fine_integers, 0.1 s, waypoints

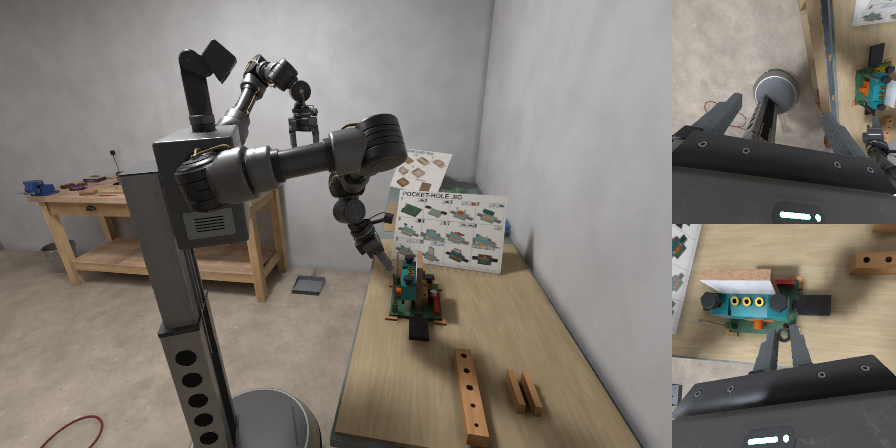R 520 -175 200, 52 -11 -85, -19 -98 0, 18. L 360 261 488, 0 0 -100, 57 -82 0, 110. Base. Camera 189 -998 691, 20 91 -37, 97 -23 -5
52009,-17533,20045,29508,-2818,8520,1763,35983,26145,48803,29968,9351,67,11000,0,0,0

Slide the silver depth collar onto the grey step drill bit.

51912,-17552,19324,29505,-3004,8505,0,35926,26122,48826,30008,9259,20,11000,-20,0,1
